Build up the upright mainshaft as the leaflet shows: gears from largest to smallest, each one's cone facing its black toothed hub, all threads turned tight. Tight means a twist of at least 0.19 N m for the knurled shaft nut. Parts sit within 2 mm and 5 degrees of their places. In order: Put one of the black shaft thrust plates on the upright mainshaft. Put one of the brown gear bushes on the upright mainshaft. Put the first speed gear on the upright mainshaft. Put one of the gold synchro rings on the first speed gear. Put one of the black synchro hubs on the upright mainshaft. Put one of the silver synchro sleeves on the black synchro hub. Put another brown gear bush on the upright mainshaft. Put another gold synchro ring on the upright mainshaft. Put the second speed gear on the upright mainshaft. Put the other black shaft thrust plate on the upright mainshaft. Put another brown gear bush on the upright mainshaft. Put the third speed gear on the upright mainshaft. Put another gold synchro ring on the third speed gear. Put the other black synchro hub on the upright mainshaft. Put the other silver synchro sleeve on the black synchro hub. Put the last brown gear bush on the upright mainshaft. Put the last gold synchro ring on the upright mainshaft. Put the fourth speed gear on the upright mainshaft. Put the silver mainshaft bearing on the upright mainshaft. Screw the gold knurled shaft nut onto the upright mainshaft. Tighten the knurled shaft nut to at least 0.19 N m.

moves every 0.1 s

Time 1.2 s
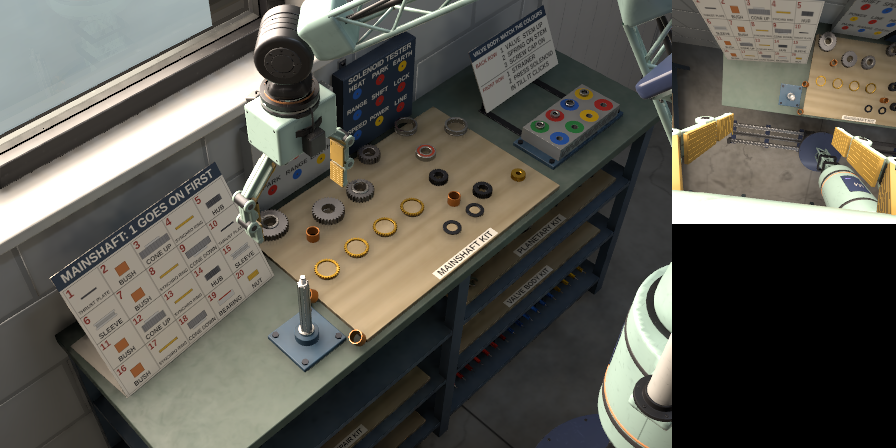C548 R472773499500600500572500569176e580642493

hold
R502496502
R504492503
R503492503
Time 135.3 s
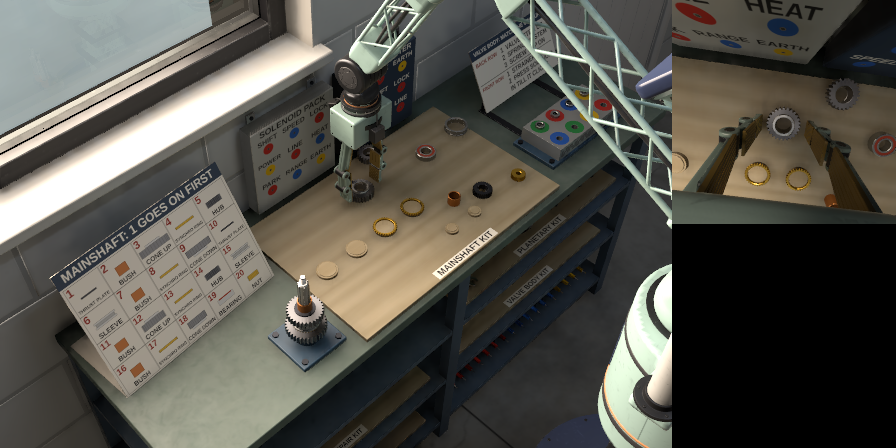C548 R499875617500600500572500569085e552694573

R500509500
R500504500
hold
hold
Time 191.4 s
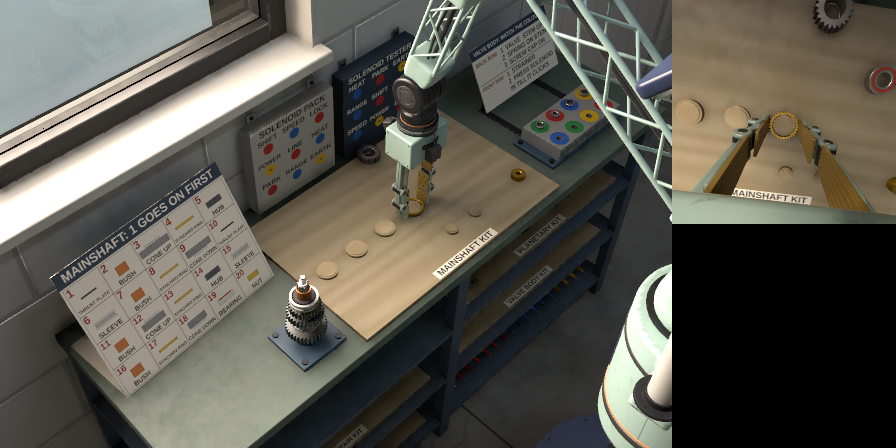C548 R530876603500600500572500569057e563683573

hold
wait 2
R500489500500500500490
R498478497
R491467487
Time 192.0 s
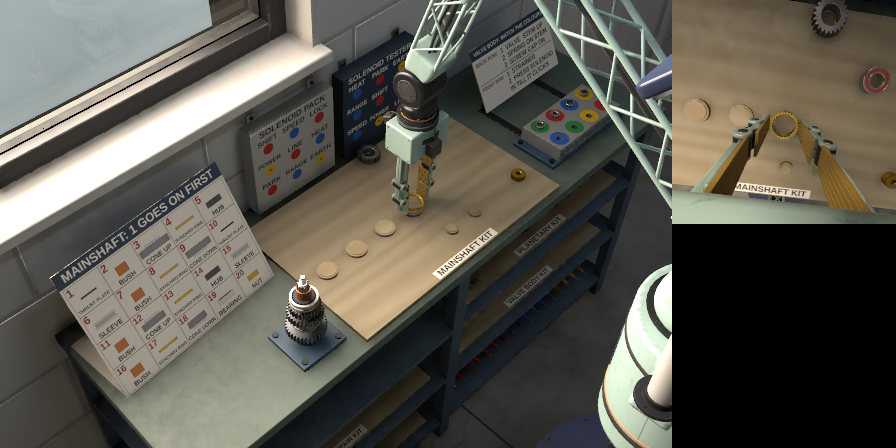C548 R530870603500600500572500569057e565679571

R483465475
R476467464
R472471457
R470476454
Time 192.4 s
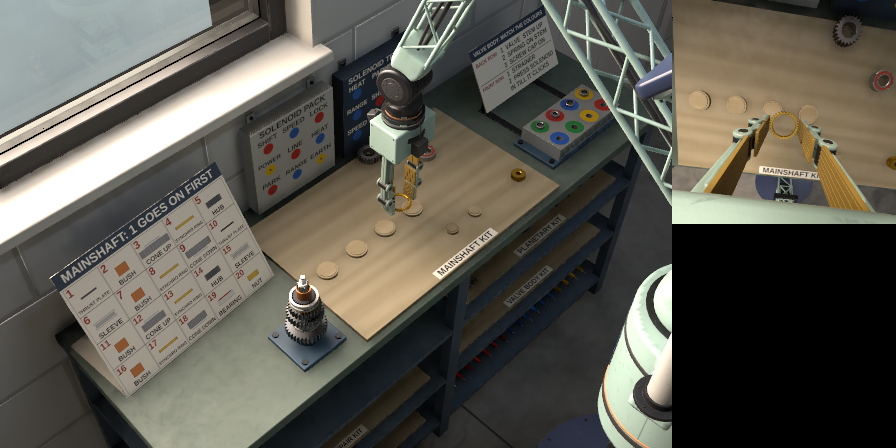C548 R520858588501600501572499569056e565670556

R470476453
R470476454
R470476455
R469476455
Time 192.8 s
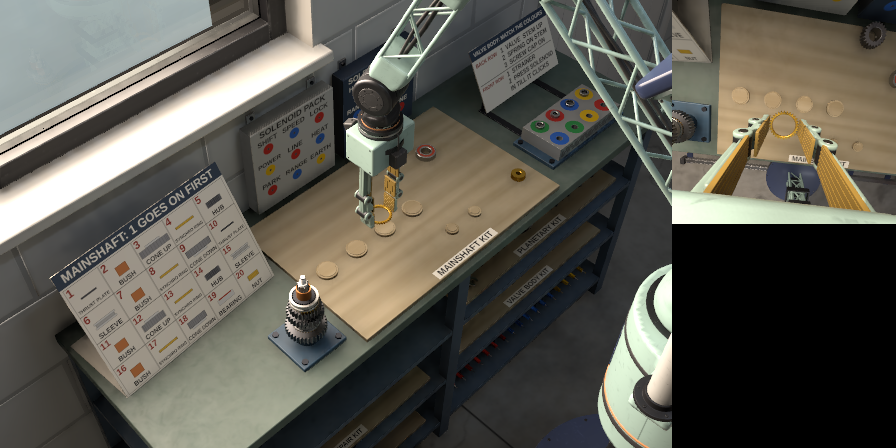C548 R508847569501600502572498569056e562663540

R469476454
R469477454
R469476454
R470477454
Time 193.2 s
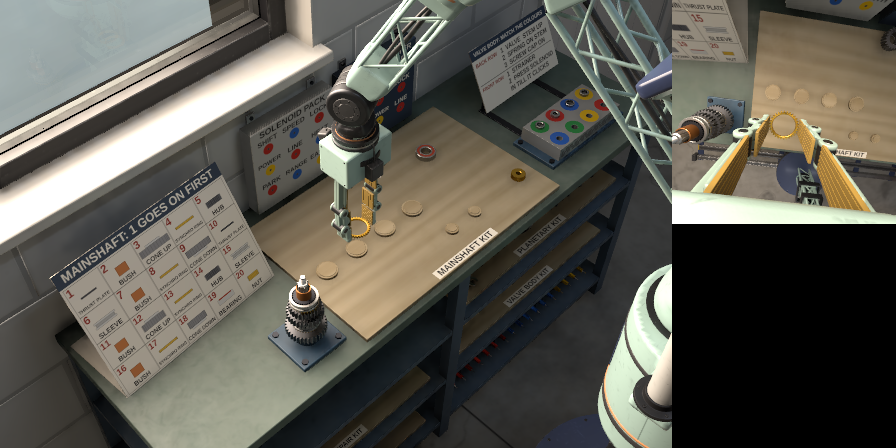C548 R495838550501600502572498569056e561659525

R470476454
R469476455
R469476454
R468479453
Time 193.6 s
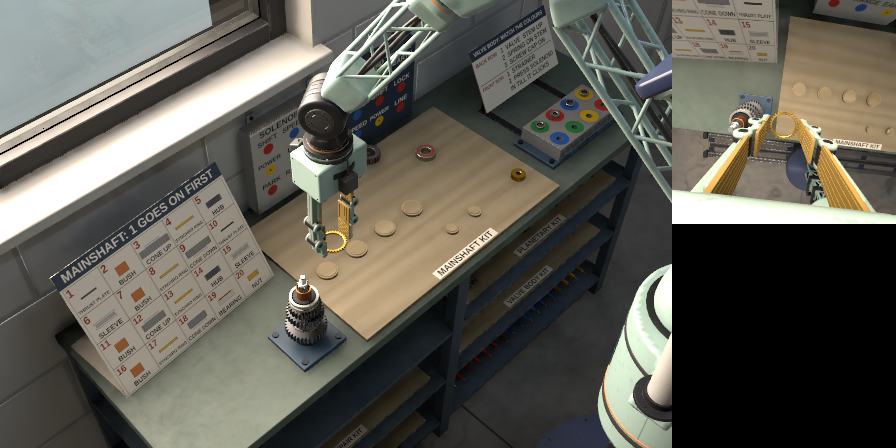C548 R483828531501600501572498569056e560656513

R469482454
R472492459
R477500465
R483507475
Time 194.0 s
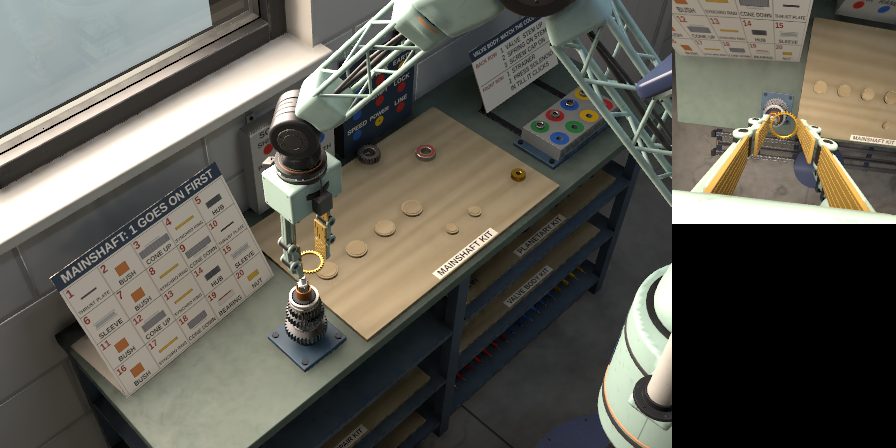C548 R473825515501600501572498569056e557658503

R489508484
R493507492
R496505496
hold
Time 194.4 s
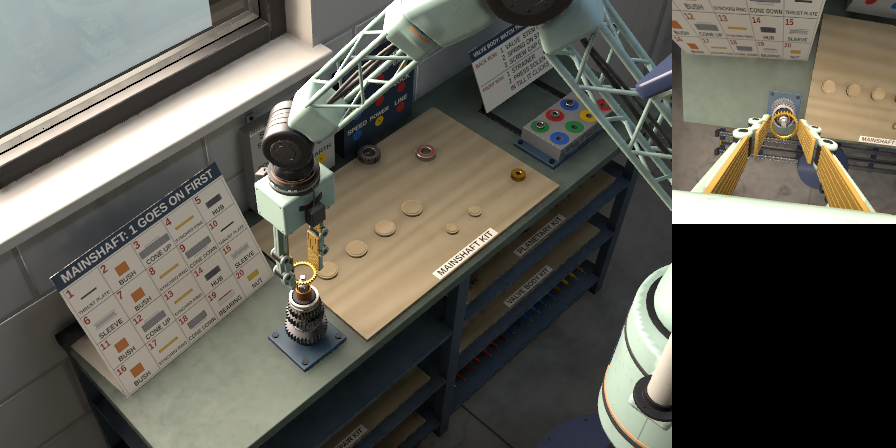C548 R470827512500600500572500569056e554660501

hold
hold
R500507500
R500516500
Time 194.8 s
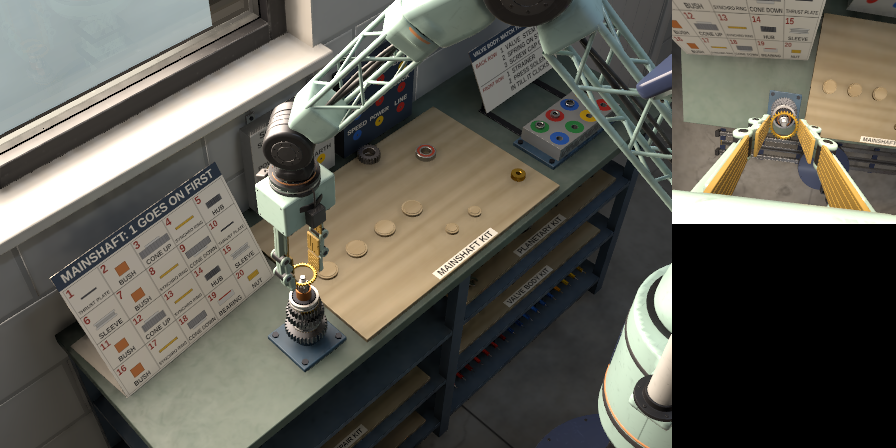C548 R470829512500600500572500569056e553660501

R500527500
R500531500500500501500
R500527500
R500520500
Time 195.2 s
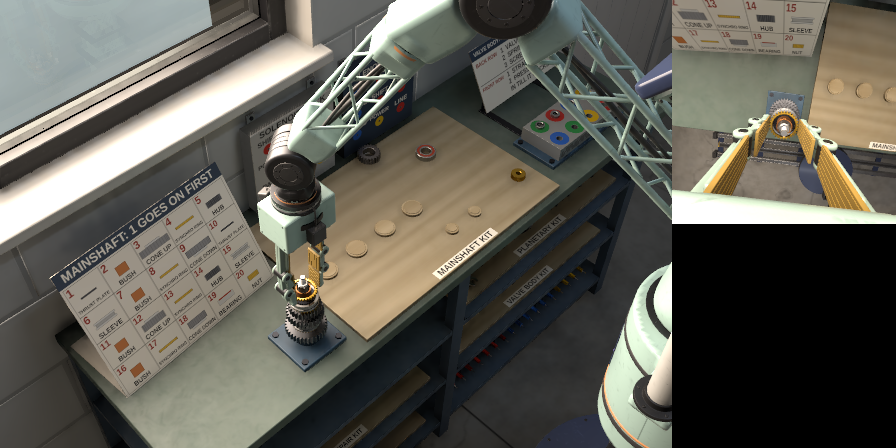C548 R470840512500600500572500569056e547666502

R501512500
R500508500
hold
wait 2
R500501500500500500513
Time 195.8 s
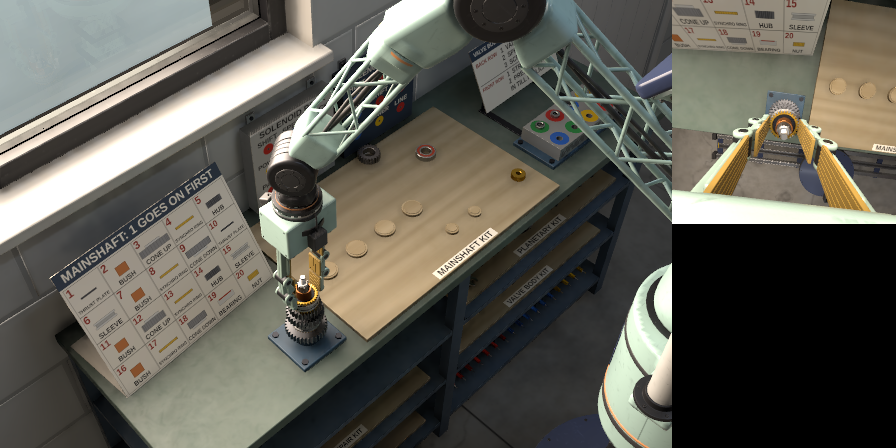C548 R470843512500600500572500569056e545667502

hold
hold
hold
hold
hold
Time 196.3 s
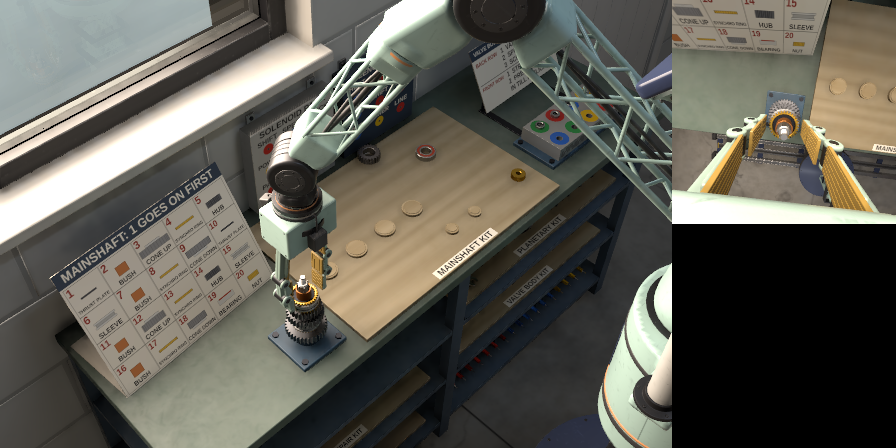C548 R470843512500600500572500569070e545667502

R500489500500500500505
R500477500
R501461502
R502455508
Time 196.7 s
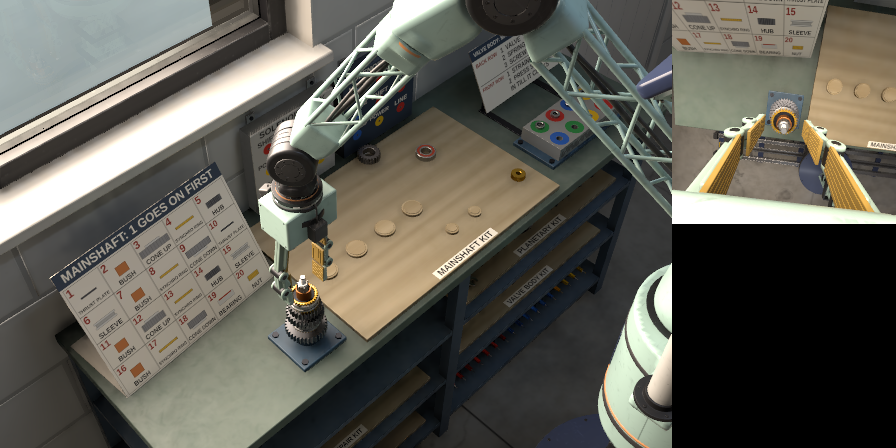C548 R470835512499600500572501569075e550663502

R507459524
R511472540501500500500
R513490552501500500500
R515501556501500501500
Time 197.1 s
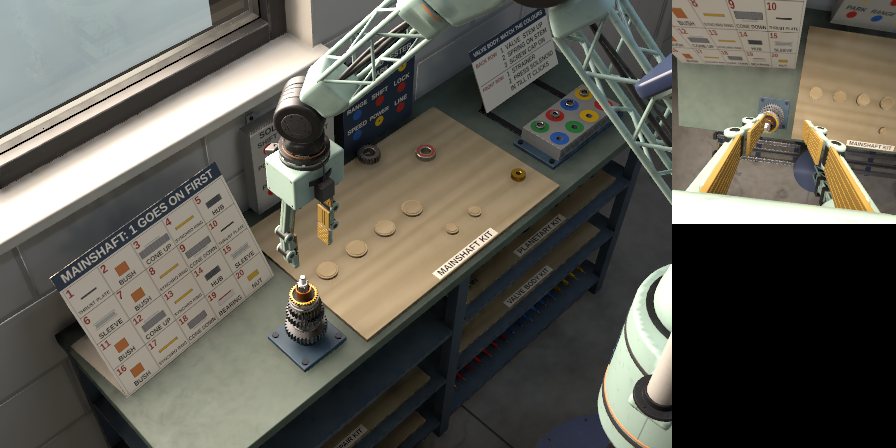C548 R474822526498600501572501569075e559656508

R515511557502500501500
R516515556
R515517554503500501500
R514519554503500501500
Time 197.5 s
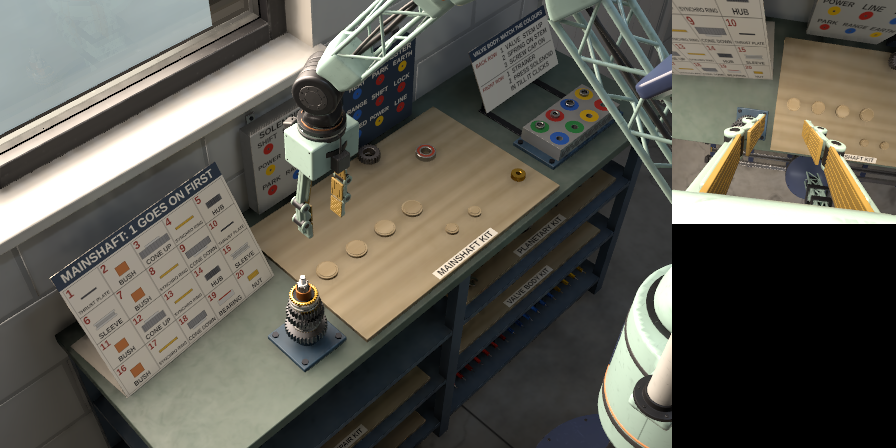C548 R480828548497600501572501569075e560658521

R514519554504500501500
R514519554
R515520554503501501500
R515519554503500502500
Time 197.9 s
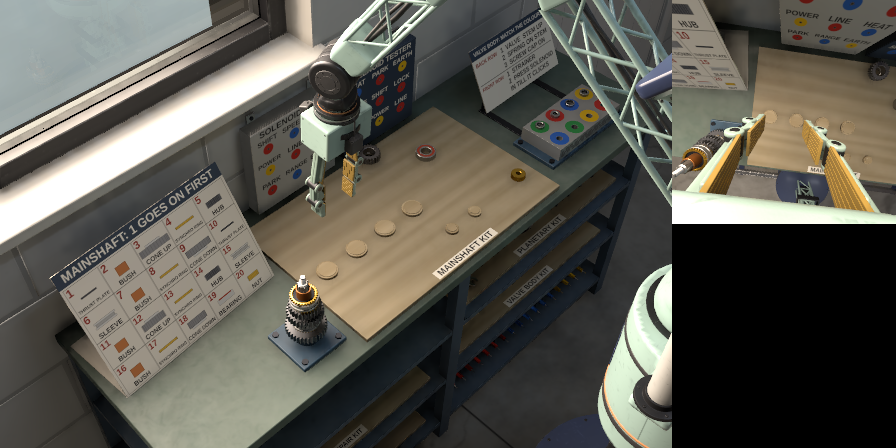C548 R486835570495600503572501569075e560663534

R515519554504500502500
R514520554
R514520554504500501500
R514520554
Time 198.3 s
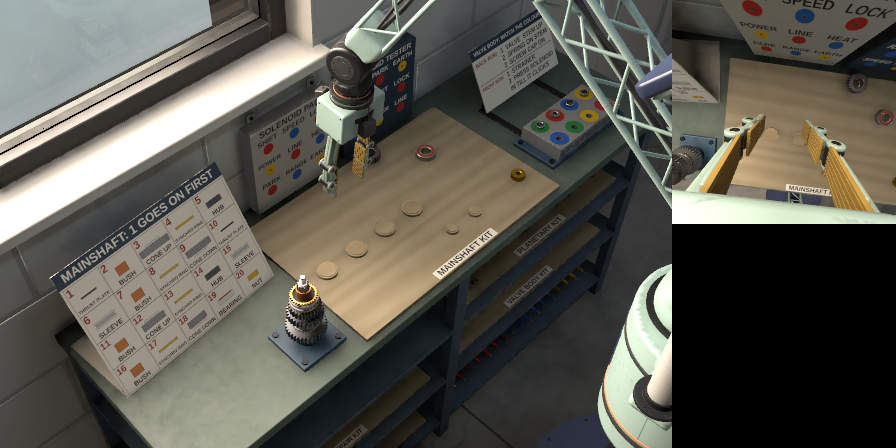C548 R491843592493600505572501569075e561668548

R515519554504500502500
R514520555
R515519554503501502500
R515519554503501502500
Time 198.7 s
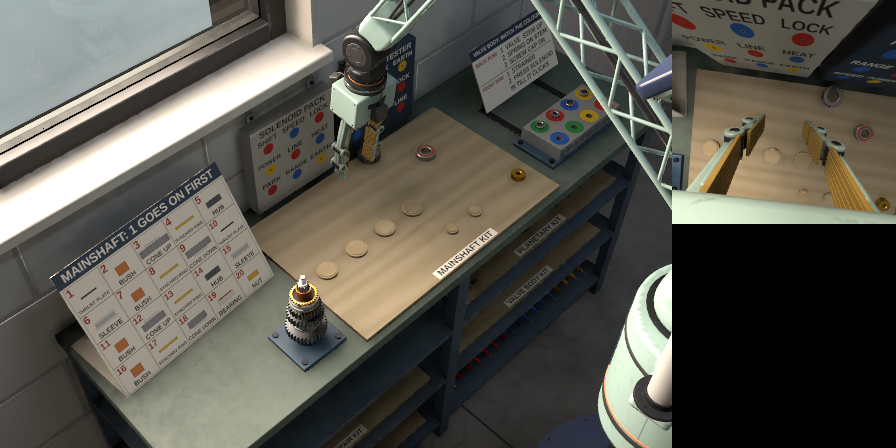C548 R497851614491599507572501569075e562675562

R515520554504500502500
R514520553
R513521551504500501500
R513521547
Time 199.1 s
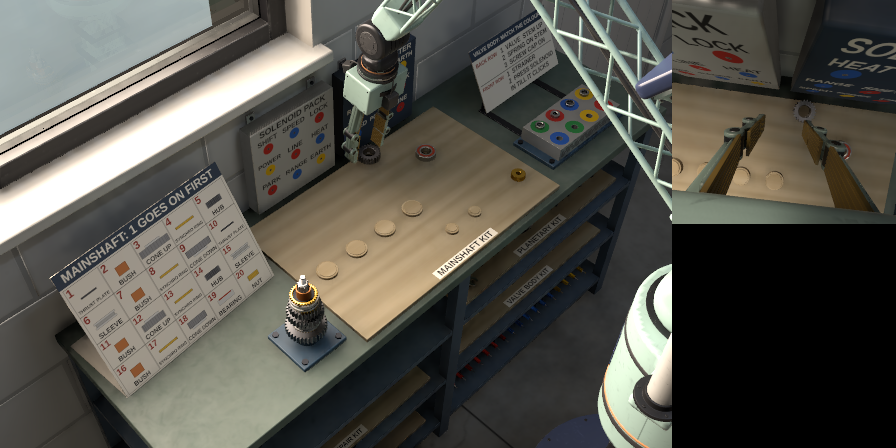C548 R503859636489599509572501569075e565684576

R510521536503500501500
R506520524503500501500
R502514512
R501509504
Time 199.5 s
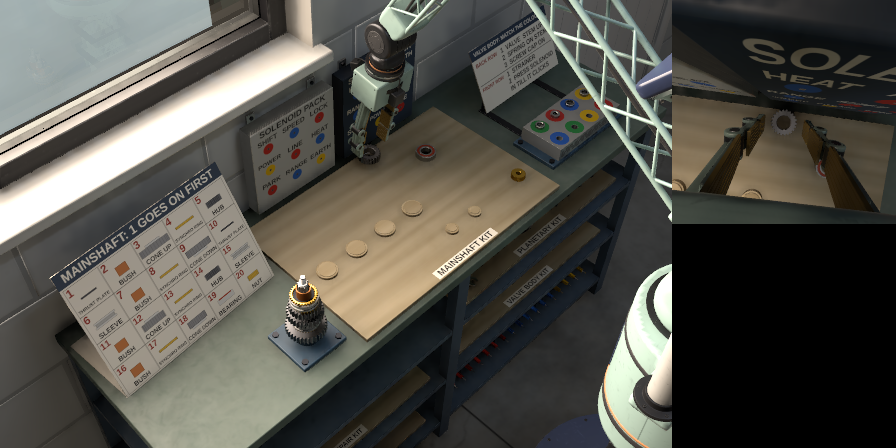C548 R506867647488599511572501569075e565691584

R500505501
hold
hold
hold
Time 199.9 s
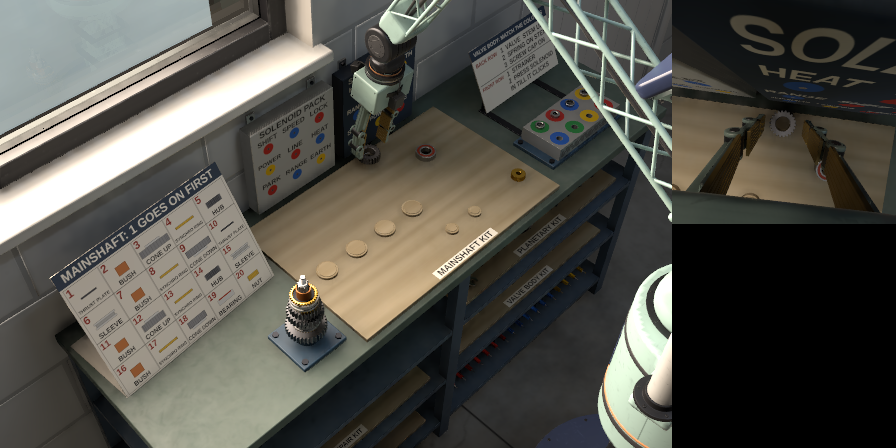C548 R506868647488599512572500569075e565691584

R500508499
R499517498
R499519499
R500513499
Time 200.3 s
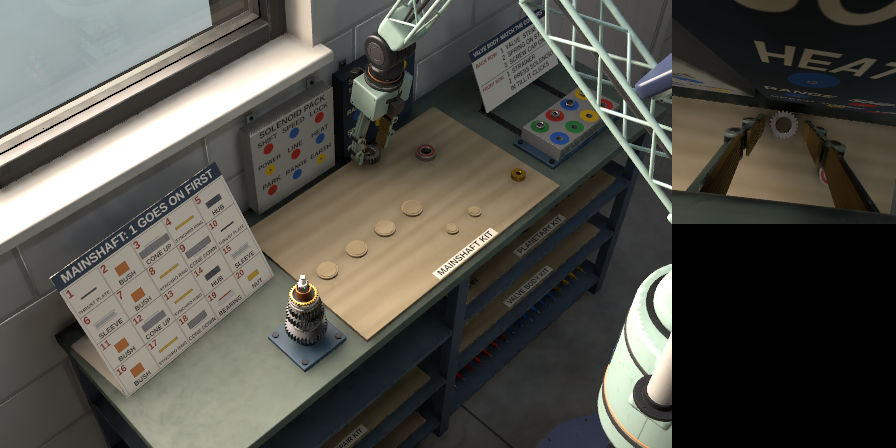C548 R505873647488599512572500569075e563695586

R501506500
R500503500
hold
R500499500500500501477
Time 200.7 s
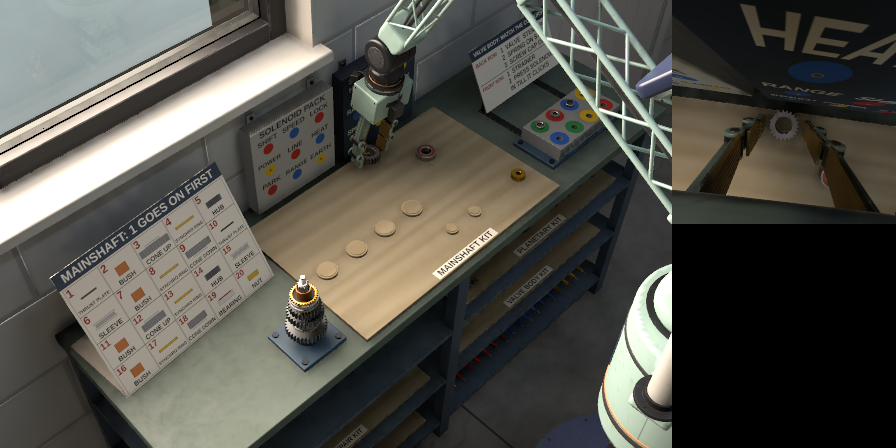C548 R506875647488599512572500569075e563696586

hold
hold
hold
hold
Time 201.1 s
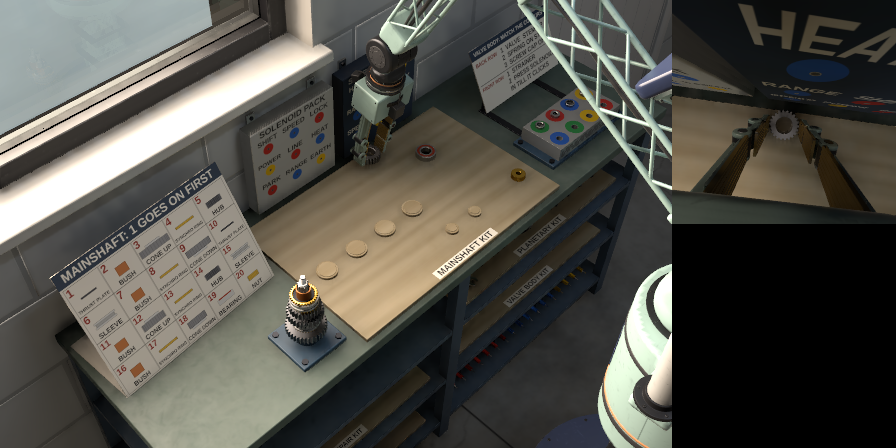C548 R506875647487598512572500569058e563695587

hold
hold
R500500500500500500490
hold
hold
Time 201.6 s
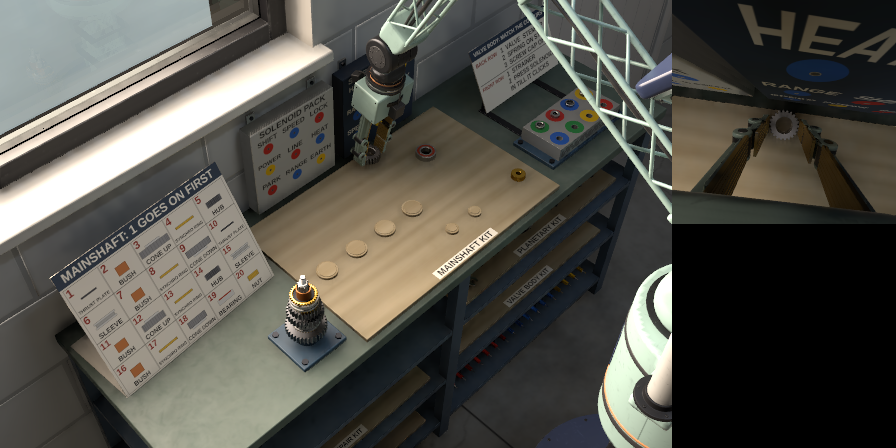C548 R506875647487598512572500569057e563695587

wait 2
R500491499
R499480497
R496468486
R492465472
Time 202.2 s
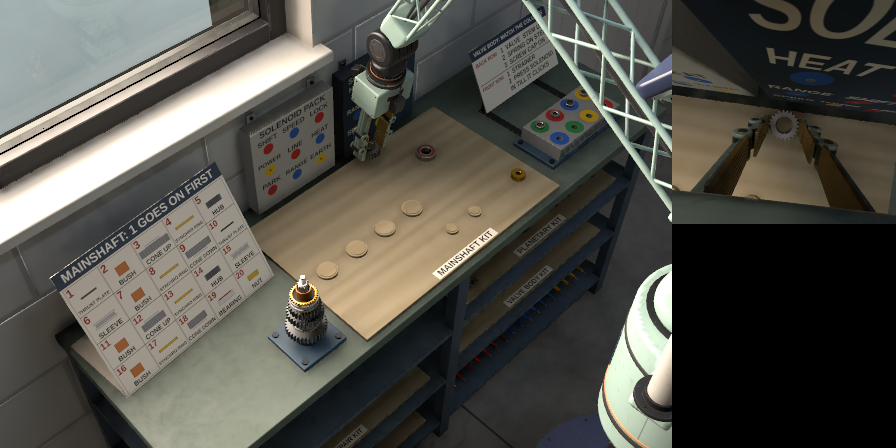C548 R505868645487598512572501569057e565690583

R489468458
R487475451
R486481448499500499500
R486481447
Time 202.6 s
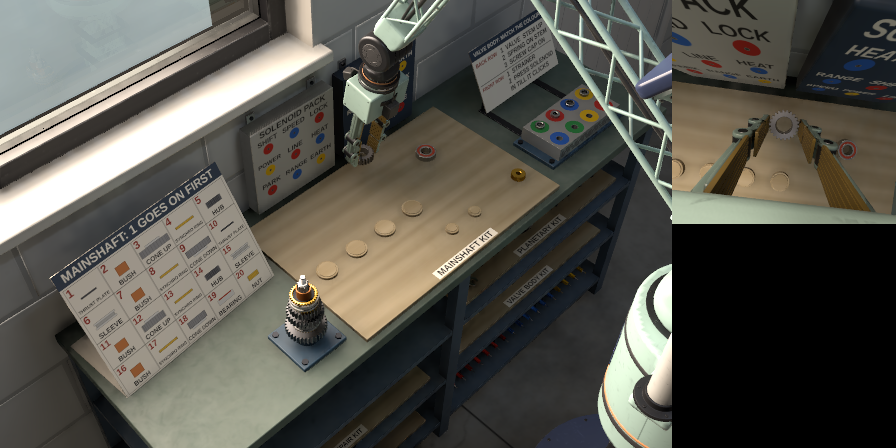C548 R500857626487598514572500569057e563679569

R487480448
R487480448
R486480447
R486480447
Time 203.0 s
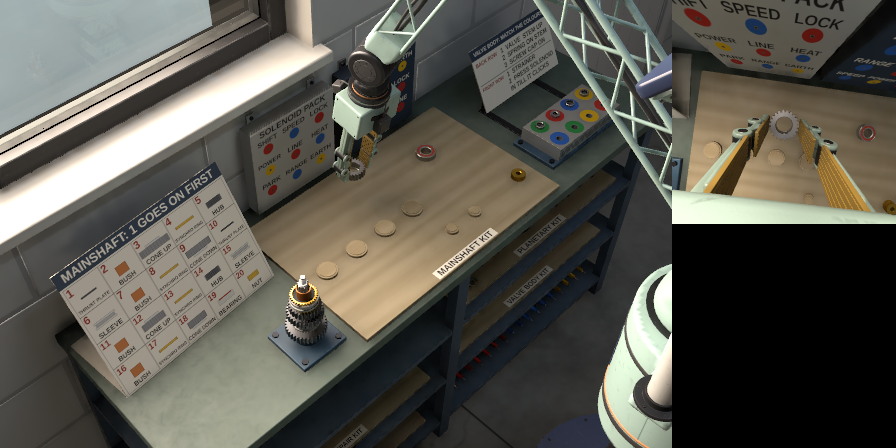C548 R495849605487598514572500569057e562670553

R486481447
R486481447
R486480447
R486480447
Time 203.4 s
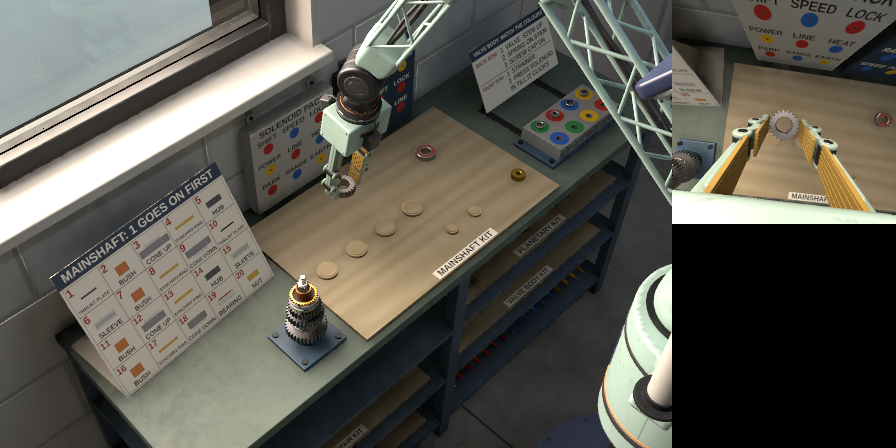C548 R489841583487598514572499569057e562663538

R486480447
R486481447
R486481447
R486481447
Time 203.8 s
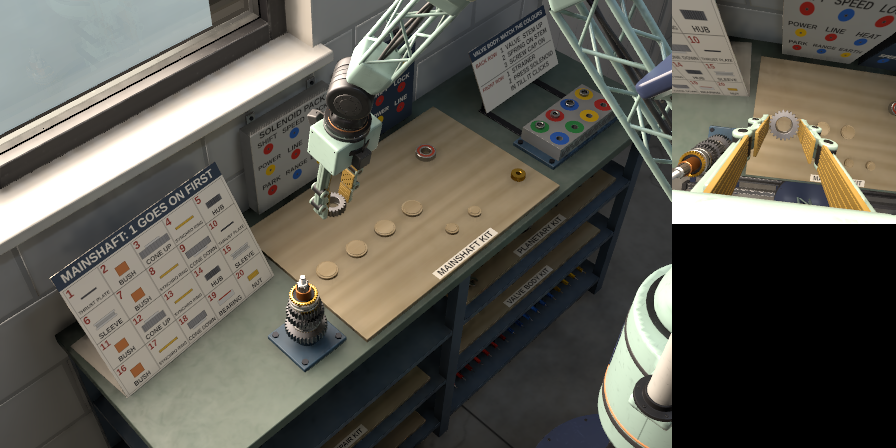C548 R484833562488598514572499569057e563657524

R486480447
R486480447
R486480447
R486481447
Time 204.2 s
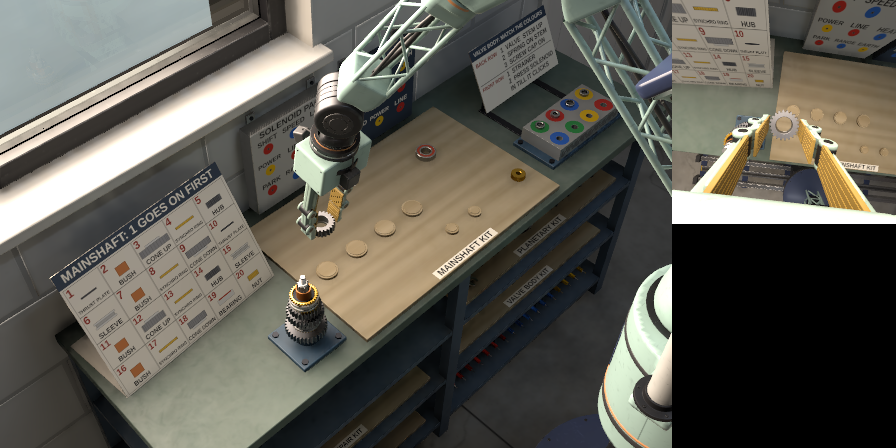C548 R479825540488598514572499569057e565653510

R485484447
R486488447
R487496454
R490503462
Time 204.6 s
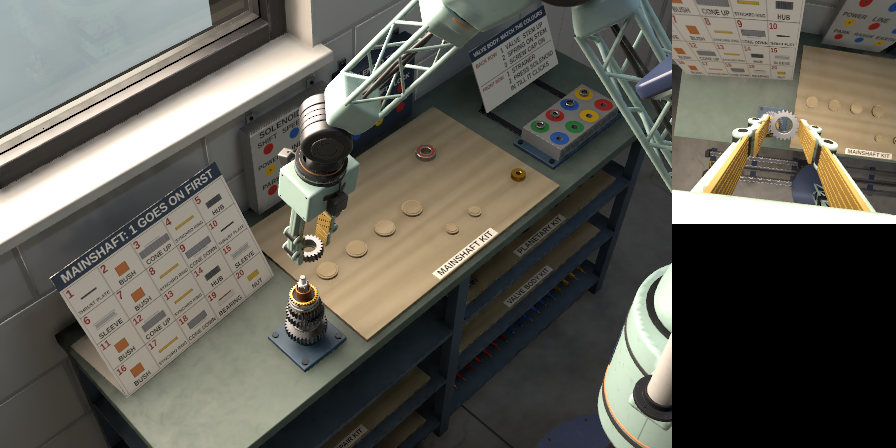C548 R474820519488598514572499569057e565652498

R493507474
R495507484
R497505491
R498504495
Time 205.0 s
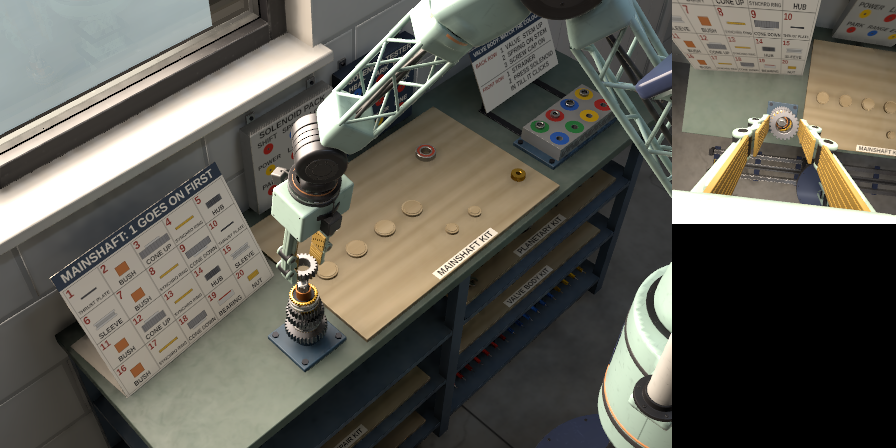C548 R471823511488598513572500569057e562653495

hold
hold
hold
R500508500
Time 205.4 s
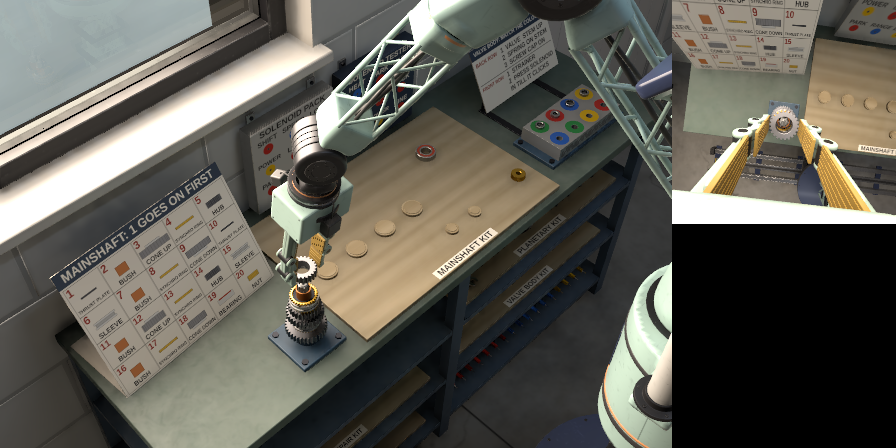C548 R471824511488598512572500569057e561653495

R500518500
R500524500
R501522500
R501516500
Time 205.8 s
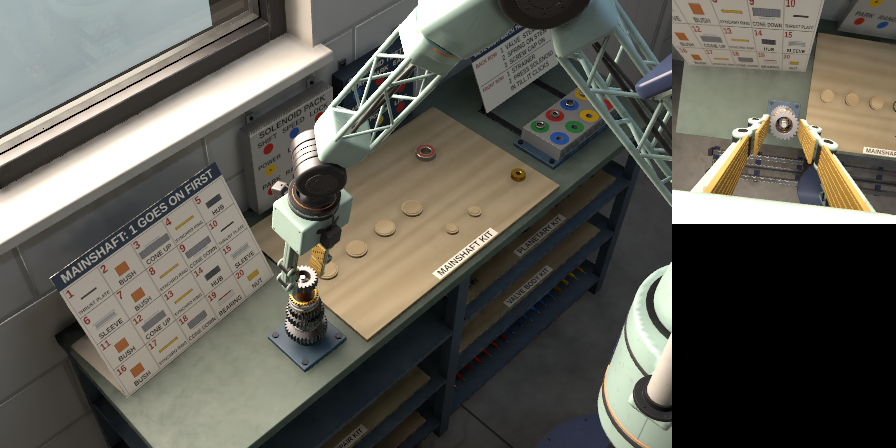C548 R471832511488598513572500569057e556657495

R500513500
R500511500
R500513500
R500513500
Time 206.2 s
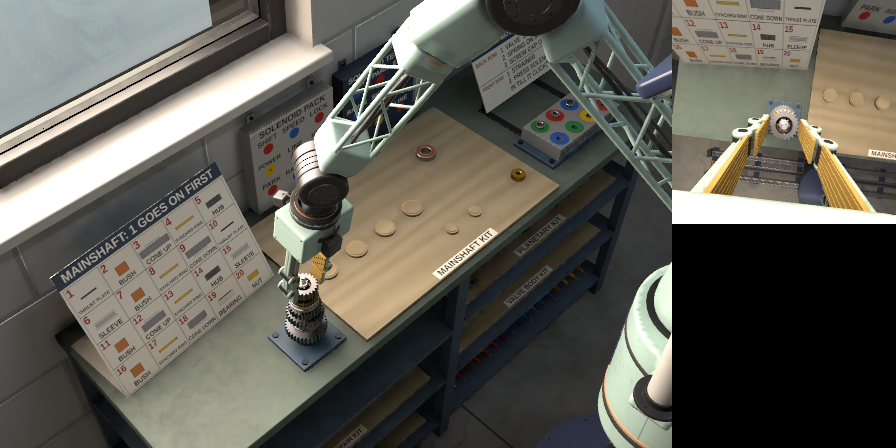C548 R471837511488598513572500569057e553660495

R500510500
R500505500
hold
hold
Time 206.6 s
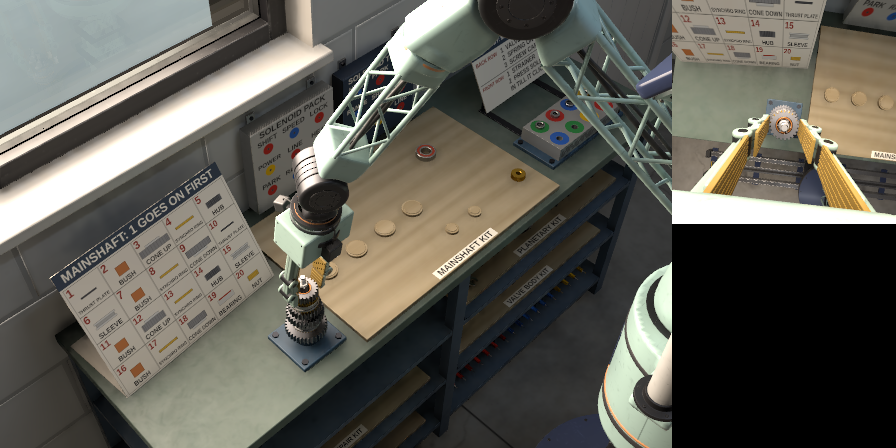C548 R471840511488598513572500569057e551661495

R500499500
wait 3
R500500500500500500513
hold
hold
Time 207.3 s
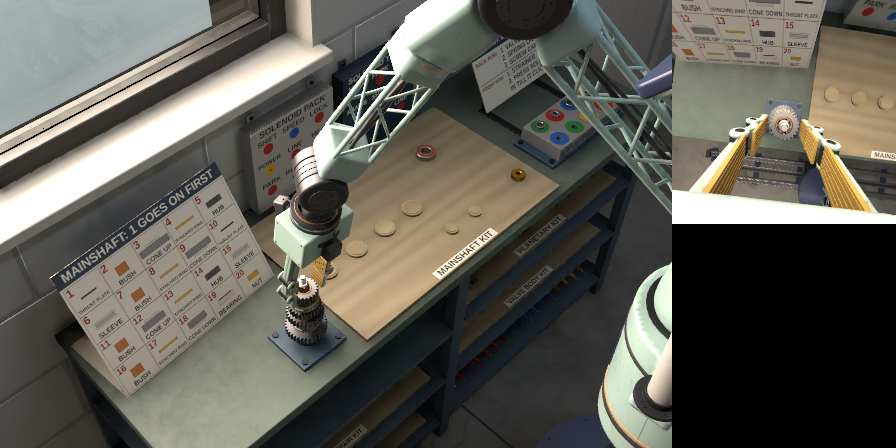C548 R471840511488598513572500569070e551661495

hold
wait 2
R500491500
R500479501
R503463505
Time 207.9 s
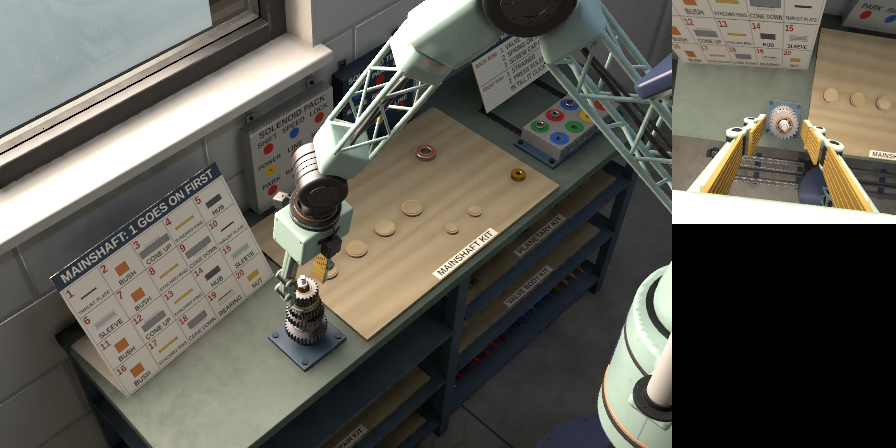C548 R471836511487598513572500569071e554659495

R507457512
R514464528499500499500
R520479542499500498497
R525497551
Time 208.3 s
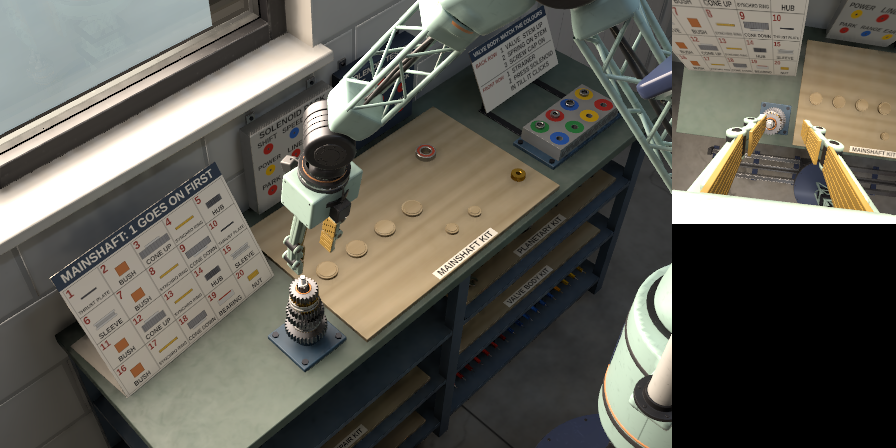C548 R476822521488599512572501569071e565651500

R527505552499500498500
R527511552499501498500
R526514552499501498500
R526517551500500498500
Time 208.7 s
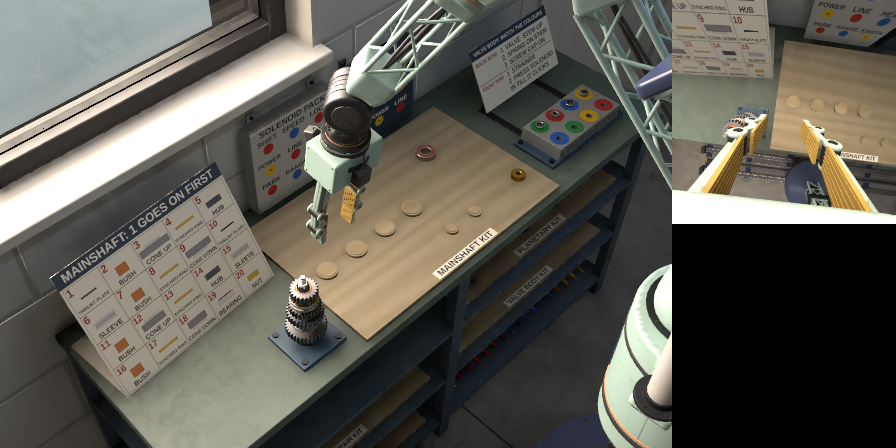C548 R487825542490599509572501569068e568651514

R526518551500500498500
R525518551500500498500
R526517550500501498500
R526517550
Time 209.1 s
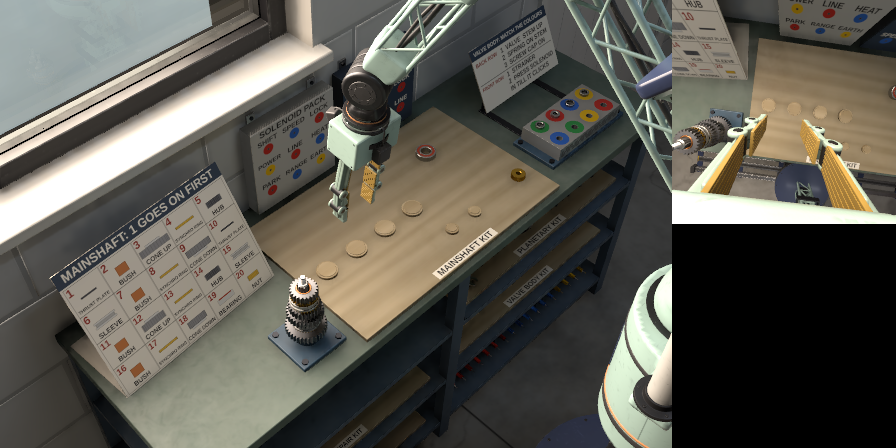C548 R497833563491599507572502569068e569654528

R526519550501500498500
R526518550500500498500
R526518551500500498500
R525518551500500498500
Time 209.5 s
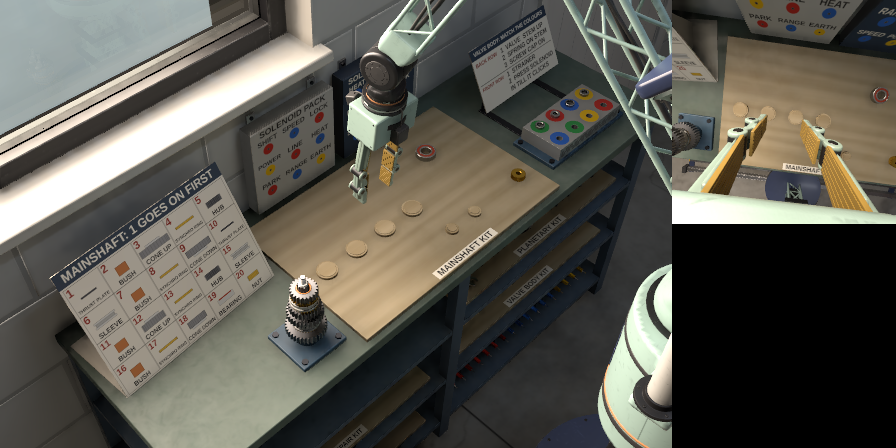C548 R507840584493600505572502569068e570659543

R525517550501500498500
R526518550501501498500
R526518550501501498500
R526518551500500498500
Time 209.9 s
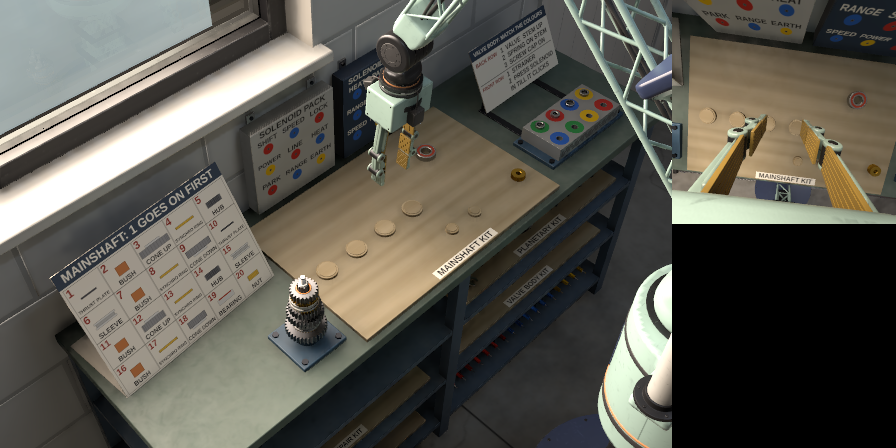C548 R518847604495600503572501569068e572665559

R526518551
R526518551501500498500
R526517550501500498500
R525518550500500498500
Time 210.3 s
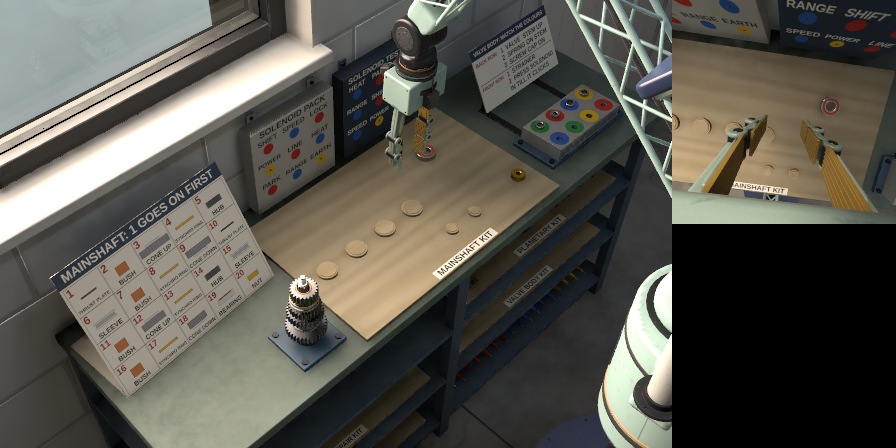C548 R528855625497600501572501569068e576673574

R525518550
R524520549501501498500
R522520545
R517520534501500499500
